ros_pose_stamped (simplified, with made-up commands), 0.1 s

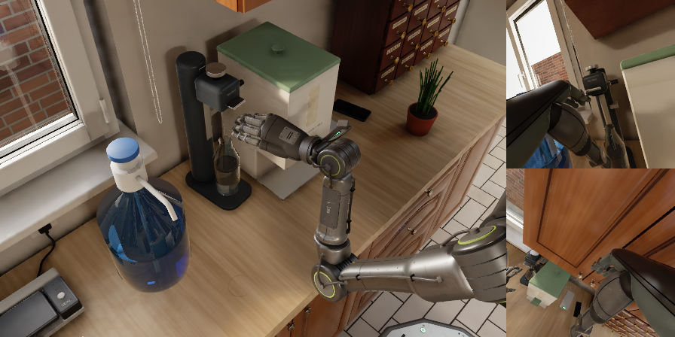R 590 -44 1752, 0 0 -100, 100 0 0, 114, tips 18 -13 147, 25 124 148, 5 125 149, -15 125 145, -33 123 122. L 681 237 1211, 69 -11 -72, -70 -39 -60, 114, tips 18 13 147, 25 -122 149, 5 -124 149, -15 -125 144, -33 -123 122. Camera 57 865 2015, 50 -48 -72, -69 -72 -1
right_pose: {position: {x: 0.5904, y: -0.0435, z: 1.7522}, orientation: {x: -0.707, y: -0.707, z: 0.002, w: 0.000}}
right_gripper: {position: 0.1142}
right_thumb: {thumb_x: 0.0177, thumb_y: -0.0127, thumb_z: 0.1470}
right_index: {index_x: 0.0251, index_y: 0.1241, index_z: 0.1484}
right_middle: {middle_x: 0.0047, middle_y: 0.1246, middle_z: 0.1491}
right_ring: {ring_x: -0.0149, ring_y: 0.1251, ring_z: 0.1447}
right_little: {little_x: -0.0334, little_y: 0.1230, little_z: 0.1224}
left_pose: {position: {x: 0.6806, y: 0.2367, z: 1.2111}, orientation: {x: -0.761, y: 0.529, z: -0.338, w: 0.161}}
left_gripper: {position: 0.1142}
left_thumb: {thumb_x: 0.0176, thumb_y: 0.0126, thumb_z: 0.1470}
left_index: {index_x: 0.0250, index_y: -0.1221, index_z: 0.1491}
left_middle: {middle_x: 0.0048, middle_y: -0.1242, middle_z: 0.1494}
left_ring: {ring_x: -0.0152, ring_y: -0.1250, ring_z: 0.1443}
left_little: {little_x: -0.0334, little_y: -0.1232, little_z: 0.1222}

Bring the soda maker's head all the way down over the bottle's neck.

right_pose: {position: {x: 0.5908, y: -0.0438, z: 1.7521}, orientation: {x: -0.707, y: -0.707, z: 0.002, w: 0.000}}
left_pose: {position: {x: 0.6915, y: 0.2249, z: 1.2589}, orientation: {x: -0.716, y: 0.603, z: -0.263, w: 0.234}}
left_thumb: {thumb_x: 0.0177, thumb_y: 0.0127, thumb_z: 0.1472}
left_index: {index_x: 0.0250, index_y: -0.1244, index_z: 0.1487}
left_middle: {middle_x: 0.0049, middle_y: -0.1242, middle_z: 0.1493}
left_ring: {ring_x: -0.0152, ring_y: -0.1243, ring_z: 0.1447}
left_little: {little_x: -0.0334, little_y: -0.1230, little_z: 0.1225}
